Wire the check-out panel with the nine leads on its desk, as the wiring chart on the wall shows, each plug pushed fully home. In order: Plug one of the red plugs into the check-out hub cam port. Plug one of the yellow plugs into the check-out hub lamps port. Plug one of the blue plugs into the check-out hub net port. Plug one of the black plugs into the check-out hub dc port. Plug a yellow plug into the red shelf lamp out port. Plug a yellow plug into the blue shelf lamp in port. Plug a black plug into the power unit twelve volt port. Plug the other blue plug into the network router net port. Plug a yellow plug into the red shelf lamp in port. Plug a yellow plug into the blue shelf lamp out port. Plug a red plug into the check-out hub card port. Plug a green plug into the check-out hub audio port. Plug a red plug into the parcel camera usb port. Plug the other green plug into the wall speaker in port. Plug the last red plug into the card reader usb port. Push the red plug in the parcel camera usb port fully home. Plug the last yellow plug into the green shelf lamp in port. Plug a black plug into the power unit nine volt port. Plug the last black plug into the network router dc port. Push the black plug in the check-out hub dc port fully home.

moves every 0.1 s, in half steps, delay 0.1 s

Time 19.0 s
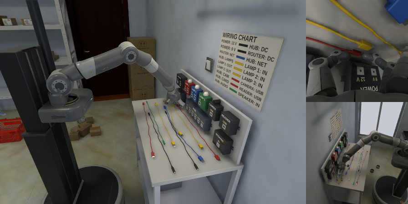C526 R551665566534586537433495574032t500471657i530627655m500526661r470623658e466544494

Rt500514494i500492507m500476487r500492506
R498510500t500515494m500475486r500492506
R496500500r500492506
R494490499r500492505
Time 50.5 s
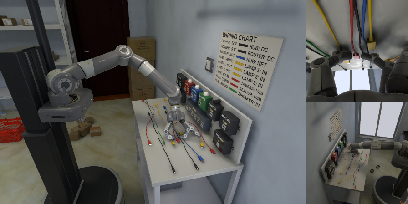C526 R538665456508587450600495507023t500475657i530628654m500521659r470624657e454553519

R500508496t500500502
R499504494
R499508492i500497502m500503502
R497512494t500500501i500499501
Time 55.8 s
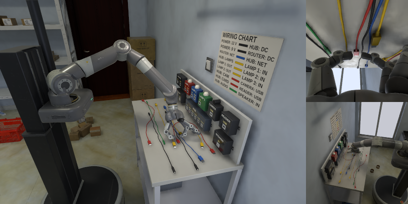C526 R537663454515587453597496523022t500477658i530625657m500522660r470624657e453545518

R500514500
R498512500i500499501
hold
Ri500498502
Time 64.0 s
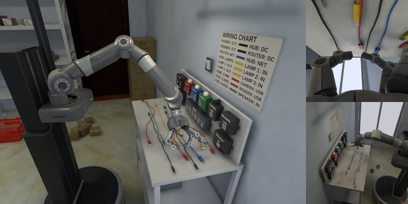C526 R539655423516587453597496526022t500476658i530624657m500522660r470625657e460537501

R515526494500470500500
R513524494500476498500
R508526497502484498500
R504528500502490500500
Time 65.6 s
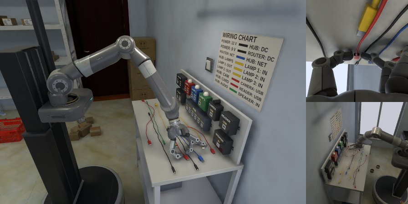C526 R542665422528587459588494548017t500479657i530626656m500519660r470625657e464536490

Rm500495500
Rt500503500m500495500
Rt500503500m500495500
Rt500504500m500495500
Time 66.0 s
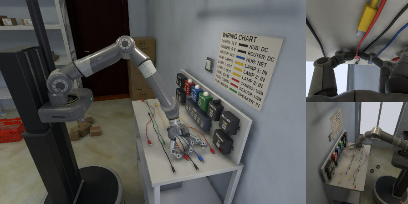C526 R543665422528587459588494548011t500482658i530626655m500516660r470625657e464536490

Rt500499500m500499500
Rt500505497i500495504m500490495r500497503
Rt500510494i500493506m500481489r500493506
Rt500515491i500493506m500475484r500493506
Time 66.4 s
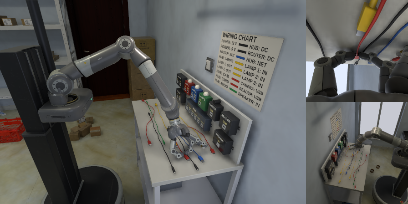C526 R543665422528587459588494548009t500482658i530626656m500515660r470624658e464536490

R496508498i500493506r500492506
R496500498i500493506r500492506
R496490498i500493506r500492506
R498476498t500516490i500493506r500492505
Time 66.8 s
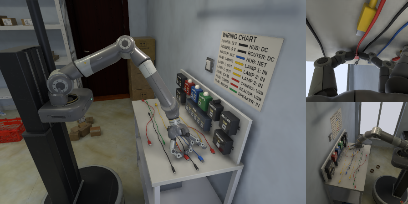C526 R543664422528587459588494547009t500482659i530624658m500514660r470614666e464536490

R500466500i500492506r500492505
R500456500t500513492i500492506m500480488r500492505
R498452500t500509494i500492506m500485492r500492505
R500458500t500508495i500492505m500488494r500492505
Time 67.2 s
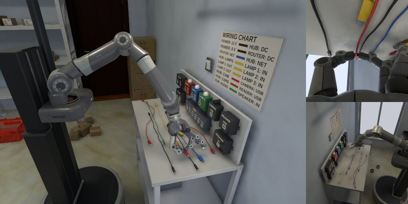C526 R542656422527587458588495547009t500482659i530614666m500514660r470604672e462532491

R500472500i500492505r500495503e489490509
Ri500492505r500498501e495498509
R500496500i500492505r500500499
Ri500492504
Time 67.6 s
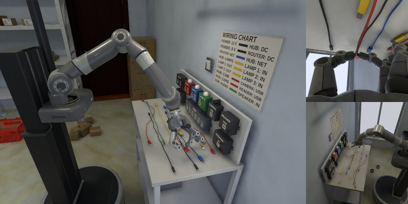C526 R542651422527587458588496547009t500482658i530604672m500514660r470598675e459528492

Ri500494503r500499500
Ri500496502r500496501
R501498508500496500500i500496502
R500494518500490500500
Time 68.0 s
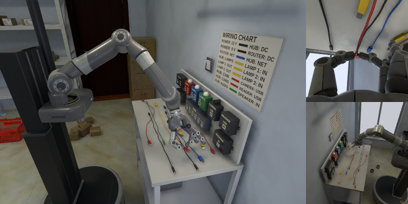C526 R542651422527587458588496548009t500482658i530597675m500514660r470596676e459528492

R502486534498482500500
R503482544498476498500
R505480554500472498500m500486492
R506480562500468500500t500510495m500484491
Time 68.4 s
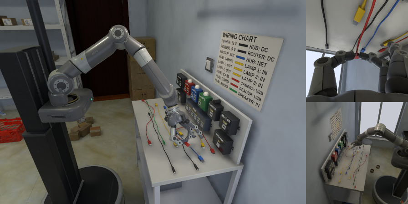C526 R543648430534586462580496560009t500482658i530595677m500514660r470594676e456524492

R506484564498466500500t500511493m500481489
R506490566498466500500t500513492m500479487
R506496566500466498500t500515491m500478486
R504498564500466498500t500516490m500476484
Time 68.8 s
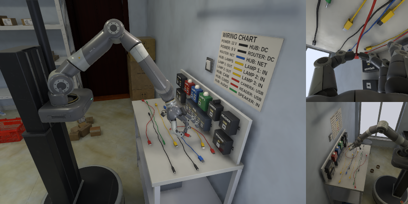C526 R545645445543586470561497579009t500482659i530595677m500514660r470594676e451516491

R504500564500466500500
R506500566500466500500
R508500564500464498500
R506500564502464498500
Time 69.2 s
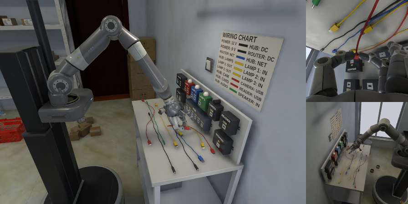C526 R546645460550585482538497592009t500482659i530595677m500514660r470594676e449512487

R504500564502466500500
R506500564500466500500
R506504564500466498500
R506510564502464498500
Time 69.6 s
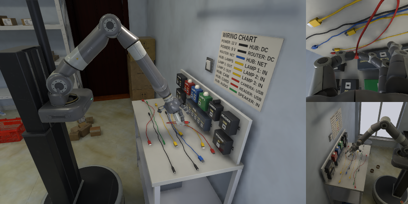C526 R548645474553585495513498599009t500482659i530595677m500514660r470594676e449509481

R506516564502464498500
R506522562500466500500
R507526562500468500500
R515526557502472498500
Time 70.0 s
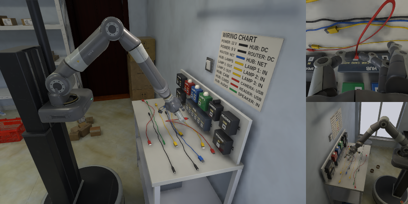C526 R549649489553584509486498599009t500482659i530595677m500514660r470594676e452511474

R527524539502480498500
R537520524502490500500
R534514512
R523508505t500513492i500498500m500480488r500499501
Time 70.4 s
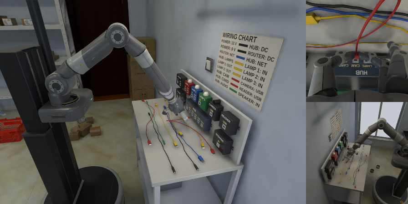C526 R555654497552584516474498597009t500482659i530595677m500514660r470594676e458518469

R512504501t500511493m500483490
R506502501t500508495i500498501m500488493r500498501
Ri500501500r500499500
R500500500
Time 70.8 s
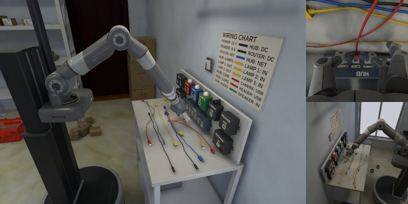C526 R558655497552584516474498597009t500482659i530593677m500514660r470593677e460521469

Rr500502500
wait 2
R508498501498500500500
R517496504496500498500
R519496506
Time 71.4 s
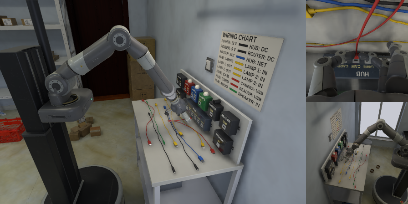C526 R559655497552584516474498597009t500482659i530593677m500514660r470595677e461522469

R515500504498502500500
R514502502
R515502504
R512500503
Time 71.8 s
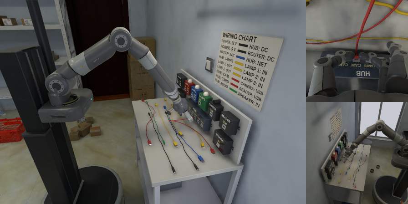C526 R562655498552584514475500597009t500482659i530593677m500514660r470595677e462523472

R510498503
Rt500509495i500501499m500487493r500500499
Rt500510494m500484491
Rt500512493m500482489
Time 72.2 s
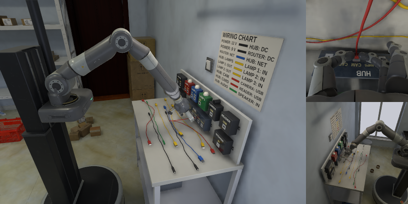C526 R564655499552584514475500597009t500482659i530594677m500514660r470594677e462525472

Rt500513492m500480488
Rt500515491m500478486
R504500502502498496500t500516490m500476484
R504502502504496485500
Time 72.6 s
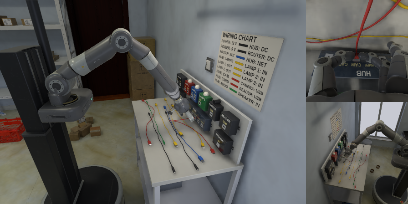C526 R564655499552584514475500597009t500482659i530594676m500514660r470594676e462525472

R504502502506496479500
R504500502507496477500e501502494
R504498502507494477500
R504500502507494477500
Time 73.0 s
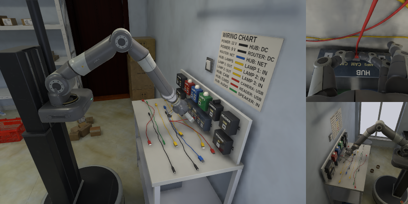C526 R564655499562576518473499596009t500482659i530594676m500514660r470594676e462524471

R504500502507496477500
R506500503507496477500
R508500503506496481500
R511500505
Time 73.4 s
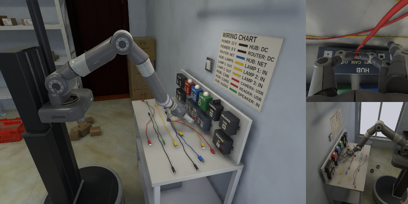C526 R564655498573564524470499595009t500482659i530594676m500514660r470594676e464527469

R515500506
R517498508500498498500
R519498510
R521498509
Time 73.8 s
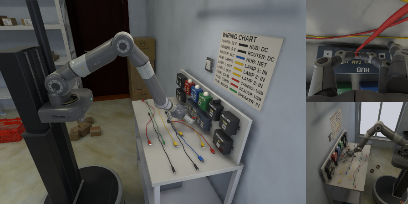C526 R565655498576560525469500595009t500482659i530594676m500514660r470594676e465529468

R521498509
hold
hold
hold
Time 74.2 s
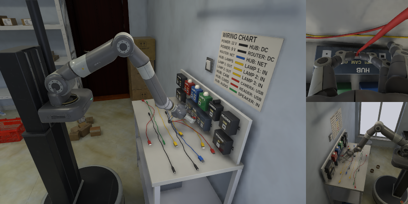C526 R566655499576560526468500595009t500482658i530594676m500515660r470594676e465529468

R509498505
R502498504
R498498502
R496498500
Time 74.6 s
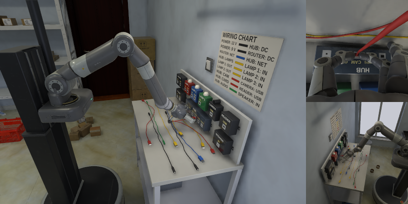C526 R566655499576560526468500595009t500482658i530594676m500515660r470594676e465529468

R496498500
R496500500
hold
Rt500513492i500499501m500480488r500499501
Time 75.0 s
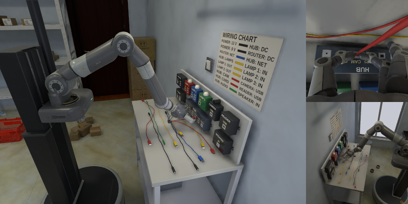C526 R566655499576560526468500595009t500482659i530594676m500514660r470594676e465529468

hold
Rt500508496m500488494
Rt500501499i500500499m500499499r500500499
R500500500t500499500m500501500
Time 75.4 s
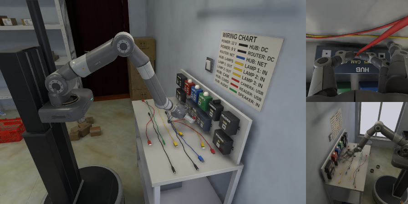C526 R566655499576560526468500595009t500482659i530594677m500514661r470594677e465529468

Rt500497500i500501499m500503500r500501499
R498494498t500495500m500504500
R492484497t500493500i500508497m500507500r500508497
R488478497500500504500t500496500i500518491r500518491
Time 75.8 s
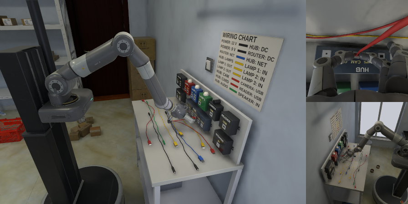C526 R565655499576560526468500595013t500480658i530594676m500517661r470594676e465528468

R486478498499500510500i500517490m500503499r500517490
R488474497498502516500i500519488r500519488
R486474498497502525500i500513490r500513491
R484472498495502529500i500510492r500510492
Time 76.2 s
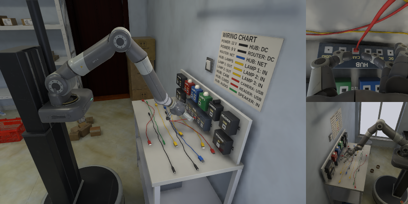C526 R562650498572565525469498595022t500476658i530614666m500521660r470614666e461522467

R485472496495504529500i500504496r500504496
R486474500497504527500i500503497r500504496
R490480499497502523500i500503497
R494484499498500516500r500505496
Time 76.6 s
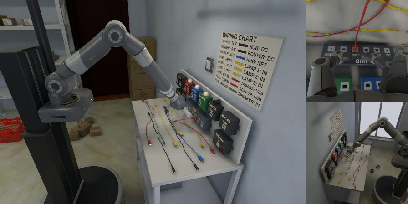C526 R559645498558579522472495596022t500476658i530619662m500521660r470620661e457516463

R496490498499500512500i500507494r500505496
R496494498
R498498500500500504500
hold
